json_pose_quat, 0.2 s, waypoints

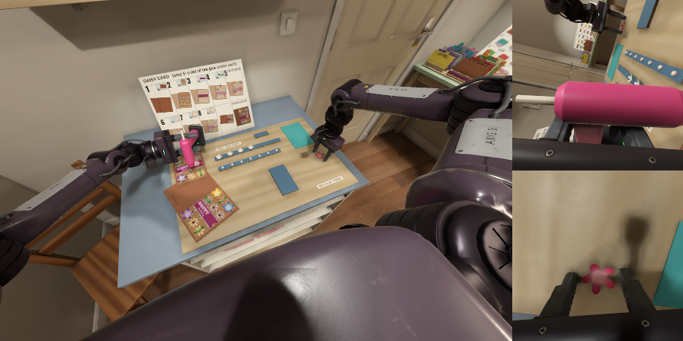R 465 -480 24, 0 0 -100, 97 22 0, 52. L 620 7 144, 1 -99 -12, -18 11 -98, 48. Base. Head -23 55. Camera 123 -30 601, 53 -22 -82, -38 -92 0
{"right": {"position": [0.465, -0.480, 0.024], "rotation": [0.001, 0.623, 0.782, 0.002], "gripper": 0.052}, "left": {"position": [0.620, 0.007, 0.144], "rotation": [0.054, 0.070, -0.744, 0.662], "gripper": 0.048}, "base": [0.000, 0.000, 0.000], "head": [-0.395, 0.959]}

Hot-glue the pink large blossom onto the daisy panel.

{"right": {"rotation": [0.000, 0.626, 0.780, 0.002], "gripper": 0.032}, "left": {"rotation": [0.053, 0.074, -0.742, 0.664]}}
